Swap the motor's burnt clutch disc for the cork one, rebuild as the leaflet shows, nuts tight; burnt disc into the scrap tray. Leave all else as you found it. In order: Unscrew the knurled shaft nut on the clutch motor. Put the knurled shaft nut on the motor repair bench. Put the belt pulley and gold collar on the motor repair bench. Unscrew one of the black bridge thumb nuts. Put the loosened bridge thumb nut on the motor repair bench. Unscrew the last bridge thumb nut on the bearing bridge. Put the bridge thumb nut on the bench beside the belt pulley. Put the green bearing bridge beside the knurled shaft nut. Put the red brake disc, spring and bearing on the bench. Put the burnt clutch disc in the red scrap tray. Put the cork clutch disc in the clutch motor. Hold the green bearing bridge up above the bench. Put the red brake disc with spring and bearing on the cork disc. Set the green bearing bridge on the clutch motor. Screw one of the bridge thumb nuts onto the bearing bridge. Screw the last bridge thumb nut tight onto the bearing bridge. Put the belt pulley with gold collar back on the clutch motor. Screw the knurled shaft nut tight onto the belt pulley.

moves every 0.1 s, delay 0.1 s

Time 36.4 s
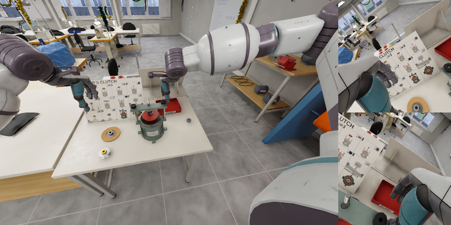C542 R497595389500600499483501598048t520524653i534592655m509592654e611510343 L412579355499600500517500402068t522486654i534397655m509398655e357568240

R479500493
R481500483t504497501e484498507
R490501476t505492502
R501503475t504486503
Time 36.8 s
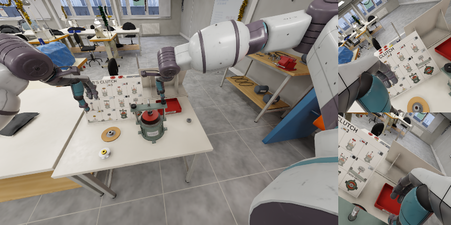C542 R490594388500600500482500598037t520535651i534592655m509592654e606508345 L412579355499600500517500402068t522486654i534397655m509398655e357568239

R512501483t498485502 L501498499
R520501495t497490501
R521501506t496495500
R518501514t497499500
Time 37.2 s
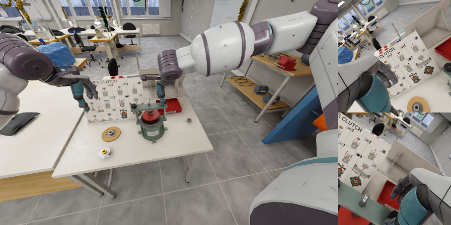C542 R494595382500600500483500598053t524518654i534592655m509592654e612510343 L412579355500600500517500402068t522486654i534397655m509398655e357568240

R509500519t497502500
R499500520t499504500
R488500514t500505500e487500507
R481500506t502506499
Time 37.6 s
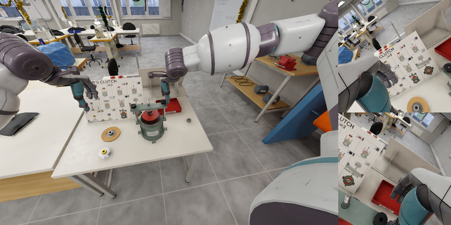C542 R497595389500600500483500598052t519520654i534592655m509592654e611510343 L412579355499600500517500402068t522486654i534397655m509398655e357568240

R479500494t504504499
R481500483t508501500
R489501475t509494502
R499502472t507487503
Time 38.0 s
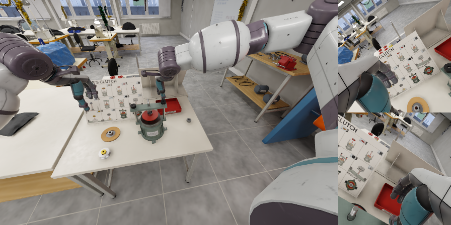C542 R490594387500600500482500598035t521537651i534592655m509592654e605508345 L412579355499600500517500402068t522486654i534397655m509398655e357567239

R512502475t501484503
R520501480t498489501
R515501489t497498500
Rt496502499
